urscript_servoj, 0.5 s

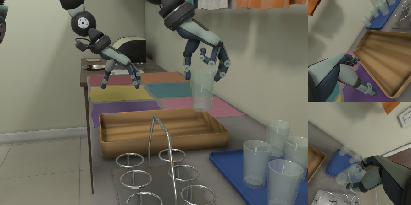R joints 130 -11 44 64 57 -20 0, 623 -14 218, 1 0 -100, 97 -25 1, 47, tips 13 5 105, 20 65 105, 5 64 105, -8 36 46. L joints 161 2 -10 138 -8 14 -9, 433 238 137, 0 0 -100, -100 0 0, 81, tips 13 10 103, 18 -89 104, 3 -89 105, -11 -90 102. Torso joints 674. Base. Camera 479 -606 342, 6 95 -29, 100 -6 0
servoj([2.2726, -0.1884, 0.7686, 1.1237, 0.9905, -0.3511, 0.0082]) # right
rq_move(107) # right
set_thumb([0.013, 0.005, 0.105]) # right
set_index([0.020, 0.065, 0.105]) # right
set_middle([0.005, 0.064, 0.105]) # right
set_ring([-0.008, 0.036, 0.046]) # right
servoj([2.8017, 0.0302, -0.1788, 2.4057, -0.1363, 0.2431, -0.1572]) # left
rq_move(0) # left
set_thumb([0.013, 0.010, 0.103]) # left
set_index([0.018, -0.089, 0.104]) # left
set_middle([0.003, -0.089, 0.105]) # left
set_ring([-0.011, -0.090, 0.102]) # left
set_torso([0.674])
set_base([0.000, 0.000, 0.0000])

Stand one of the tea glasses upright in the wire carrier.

servoj([2.4792, -0.1388, 0.9222, 1.4934, 1.2572, -0.3862, 0.4209]) # right
rq_move(154) # right
set_thumb([0.014, 0.020, 0.104]) # right
set_index([0.020, 0.059, 0.104]) # right
set_middle([0.005, 0.056, 0.103]) # right
set_ring([-0.008, 0.035, 0.047]) # right
servoj([2.7984, 0.0305, -0.1784, 2.4047, -0.1362, 0.2454, -0.1572]) # left
